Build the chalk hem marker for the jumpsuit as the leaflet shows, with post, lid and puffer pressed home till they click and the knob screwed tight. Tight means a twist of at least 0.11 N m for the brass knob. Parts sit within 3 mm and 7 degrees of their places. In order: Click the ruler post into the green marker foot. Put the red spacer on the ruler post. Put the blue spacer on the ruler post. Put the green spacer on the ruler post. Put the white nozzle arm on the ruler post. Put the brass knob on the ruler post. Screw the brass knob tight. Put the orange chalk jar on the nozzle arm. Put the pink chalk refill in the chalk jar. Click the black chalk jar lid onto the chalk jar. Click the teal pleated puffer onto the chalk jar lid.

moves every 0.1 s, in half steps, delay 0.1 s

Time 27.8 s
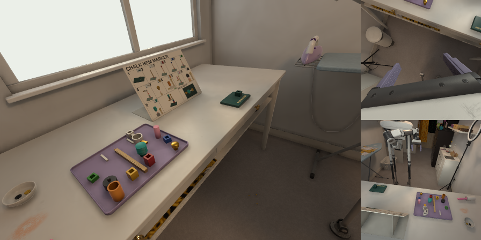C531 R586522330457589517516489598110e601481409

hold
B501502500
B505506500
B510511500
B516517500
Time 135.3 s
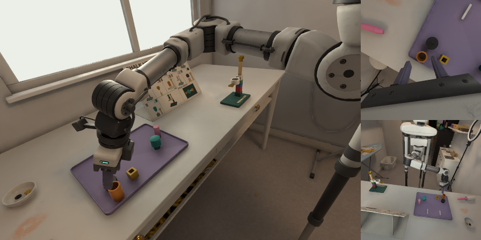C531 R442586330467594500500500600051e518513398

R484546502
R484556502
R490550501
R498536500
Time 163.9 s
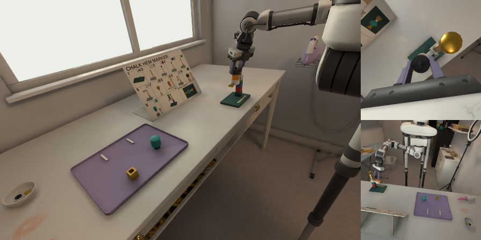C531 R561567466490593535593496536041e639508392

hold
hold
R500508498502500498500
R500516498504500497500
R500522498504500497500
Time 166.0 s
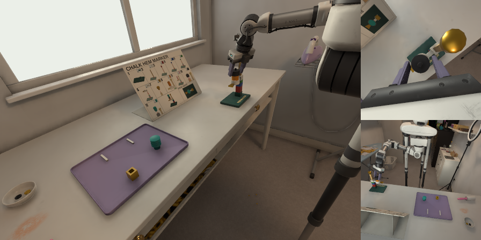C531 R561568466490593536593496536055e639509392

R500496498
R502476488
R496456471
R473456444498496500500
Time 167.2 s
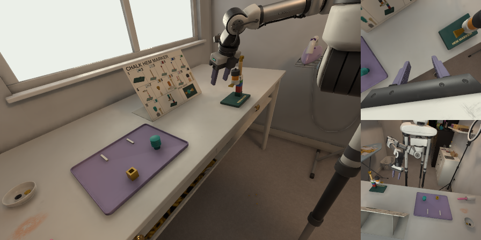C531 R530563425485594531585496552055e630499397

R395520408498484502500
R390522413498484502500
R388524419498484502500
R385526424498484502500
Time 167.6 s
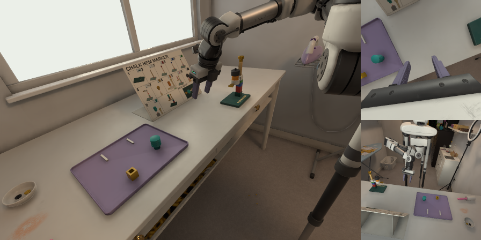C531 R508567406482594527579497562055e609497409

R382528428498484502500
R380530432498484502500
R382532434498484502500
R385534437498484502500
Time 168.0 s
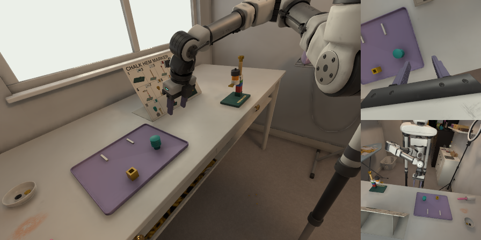C531 R483573391478595524571499570055e579499416

R396538444500486502500
R428546464500490502500
R464548485
R488534500
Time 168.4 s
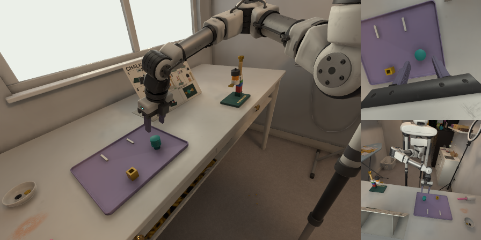C531 R465582381476595521565499576055e554505415

R498516502
hold
hold
hold
R500500500
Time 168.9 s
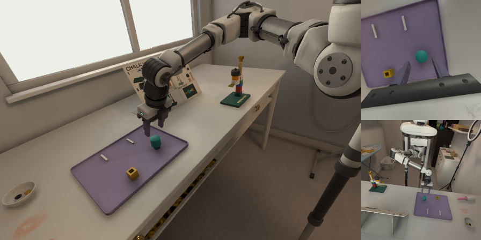C531 R464585381476595521565500576055e552508415

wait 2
R493522505
R487542510
R487552508
R493550505
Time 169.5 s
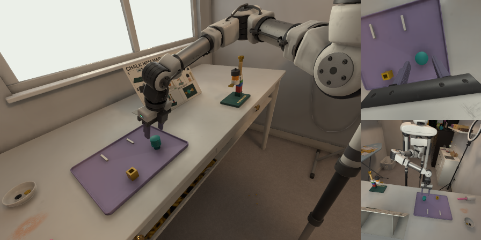C531 R463589382476595521565500576055e551510416

R498544502
R498538502
R500528500
R500516500
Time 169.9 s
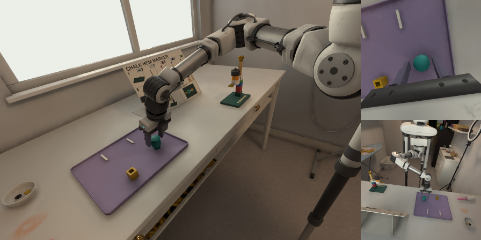C531 R462599383476595521565500576055e549516416

R500506500
hold
hold
R500500500500500500474
hold
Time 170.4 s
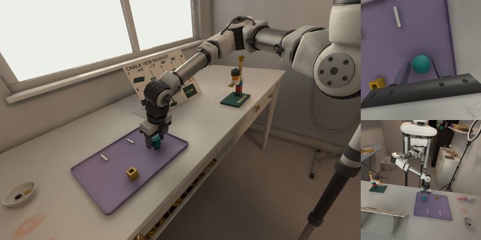C531 R462601383476595521565500576055e548517416

hold
hold
hold
hold
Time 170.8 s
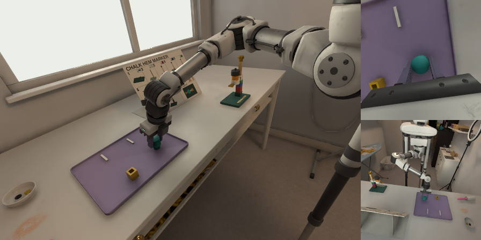C531 R462601383476595521565500576039e548517416

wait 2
R500474500
R506446503
R526430520500504500500
R551430539500508500500
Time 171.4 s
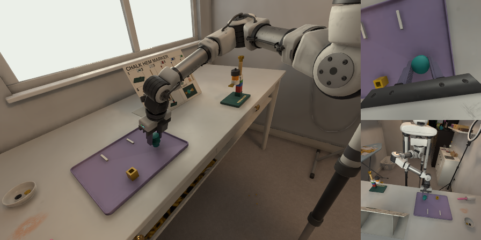C531 R462596383475595521565500576038e550514416

R575438558500512498500
R592446571500514498500
R599452578500516498500
R601452578500518498500
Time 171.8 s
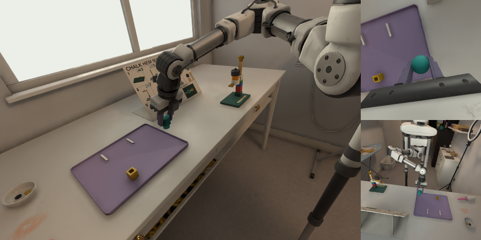C531 R476583394477595523570499571038e568505418

R601452578501518496500
R601454578501516496500
R601456578500516498500
R601456578500518498500
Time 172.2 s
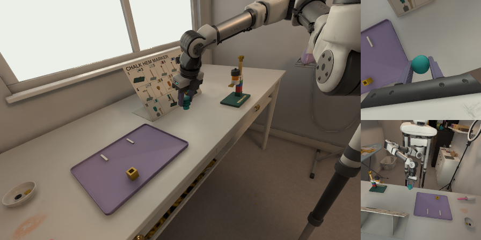C531 R497573410482595526578498562038e594498414

R600456580502518498500
R600458580502516498500e597500454
R603460578502516500500e590534461
R605462578502516498500e582534460
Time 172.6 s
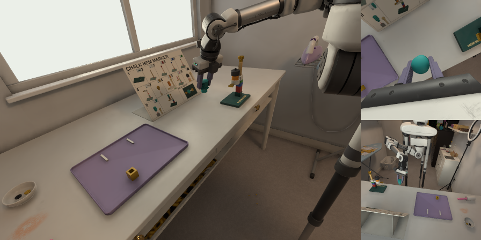C531 R519563427486595528585497552038e616496405

R604462580502518498500
R603462578502516498500
R597468575502514500500
R590478570502512500500
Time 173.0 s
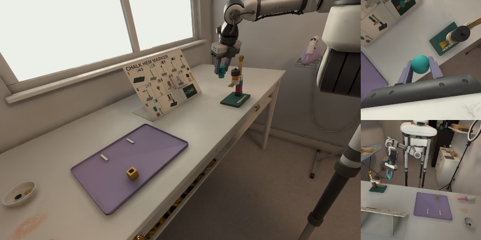C531 R540555443489594531591497541038e631500396

R571492556502508498500
R549502539
R526506520
R511504508
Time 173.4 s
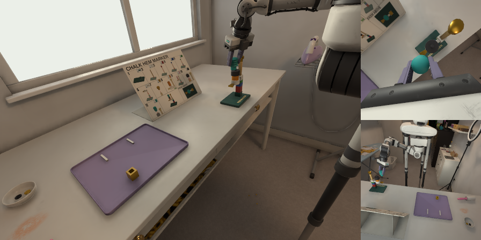C531 R555553455491594532593496536038e638502391

hold
hold
hold
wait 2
R505498521
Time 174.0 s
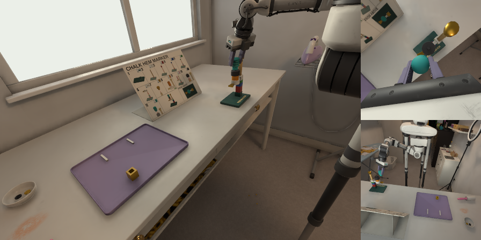C531 R557553456492594533593496536038e638502390

R513498540
R518500549
R516502545
R510506528
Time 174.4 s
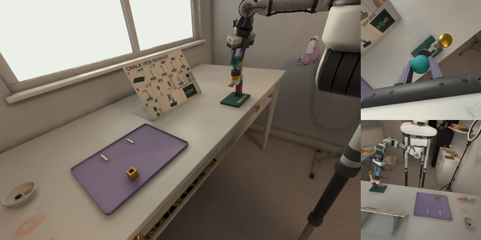C531 R560553464492594532593496536038e637503392

R503512510
R500516502
R500516500
R500510500
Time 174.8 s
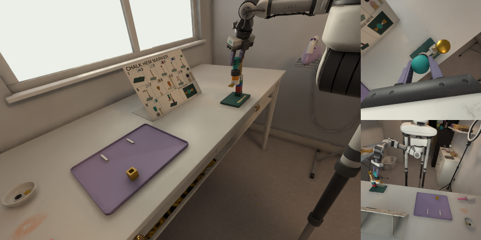C531 R560556466492594532593496536038e637505393

hold
R500500500
hold
R500502500
R500508498502502498500
R498516498504500497500
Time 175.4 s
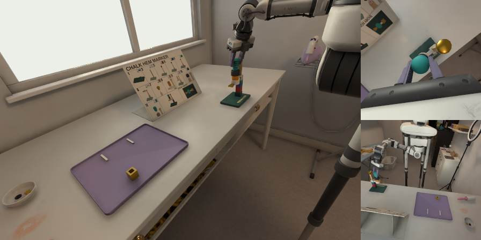C531 R560557466492594533593496536038e637506393

R497520496504500497500
R498526498503500496500
R500532498503500496500
R500538498501500494500
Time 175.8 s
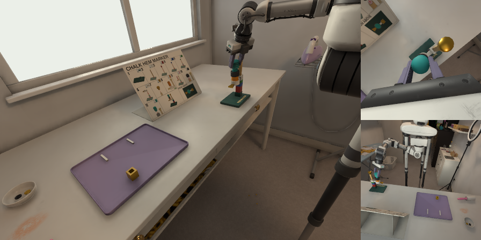C531 R560558465494593537593492536038e637505393

R500536500
hold
R502534502
hold
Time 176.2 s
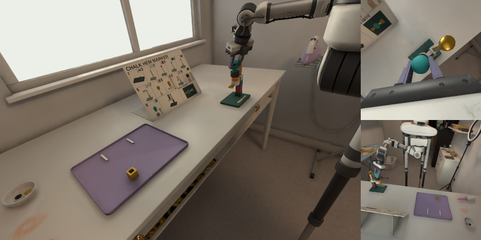C531 R559559465495592539593490536039e637505393

hold
R503520504494502503500
R505508507491502505500
R505496507489500505500
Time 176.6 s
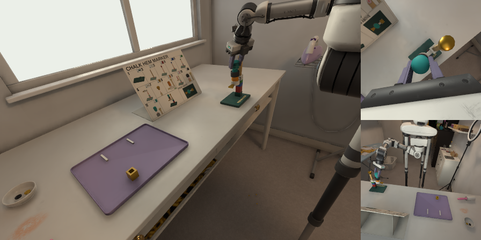C531 R560559465494593537593492535039e637505393

R503488506491500505500
R501490504
hold
hold
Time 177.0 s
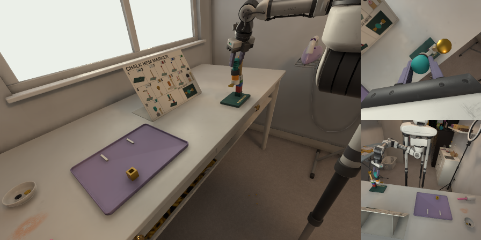C531 R560557466492594533593496536039e637506393

R500498500
hold
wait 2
R500506500
R500512500500500500513
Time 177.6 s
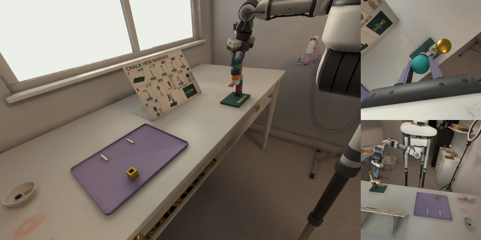C531 R560557466492594533593496536039e637505393

hold
hold
hold
R500498498
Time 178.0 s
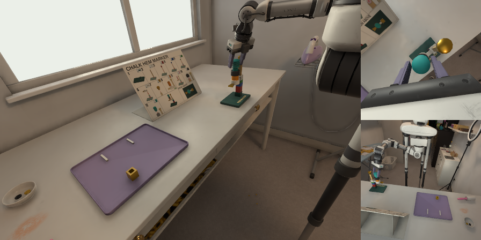C531 R560558466492594533593496536052e637506393

R501482492
R504460486
R505444478
R506438472500500500510
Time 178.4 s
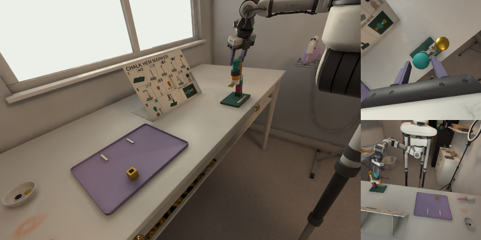C531 R561553464492594533593496536052e637504392

R507434465
R506430456498500500523
R507432448e513480476
R505438446500500500508e516508486
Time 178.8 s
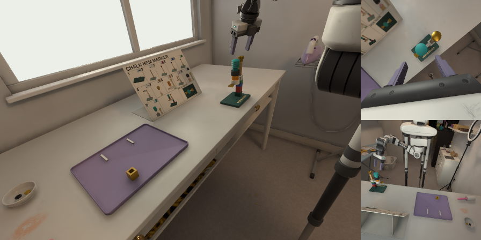C531 R562538456492594533593496536075e639497387

R504454456e514528498
R504468470e507530507
R502484484e501518508
hold
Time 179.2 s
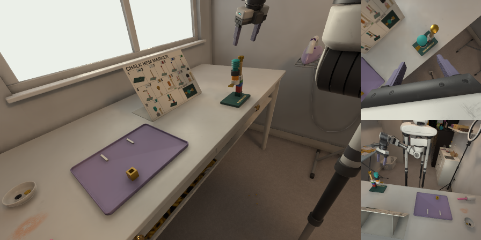C531 R563529448492594533593496536080e642500385

hold
hold
hold
hold
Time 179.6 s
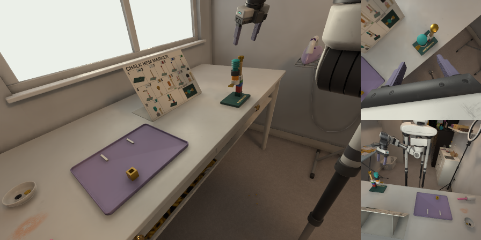C531 R563529447492594533593496536080e642501386

hold
hold
hold
hold
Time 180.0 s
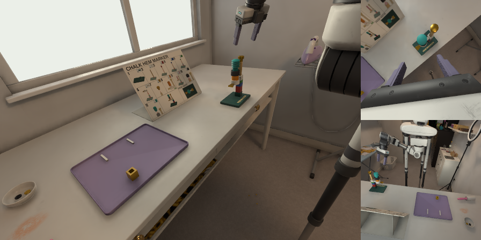C531 R563529447492594533593496536080e642501386

done
